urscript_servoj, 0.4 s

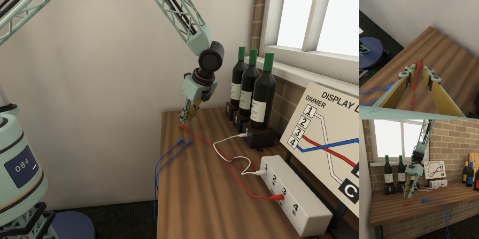R joints -5 53 91 -150 -54 -141, 794 207 70, -26 39 -88, 83 56 0, 28. Torso joints 144. Camera 724 -607 466, 4 90 -44, 100 -7 -6
servoj([-0.0891, 0.9264, 1.5952, -2.6121, -0.9424, -2.4629])
rq_move(215)
set_torso([0.144])

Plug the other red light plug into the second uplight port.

servoj([-0.1013, 0.9373, 1.6083, -2.5994, -0.9197, -2.4766])
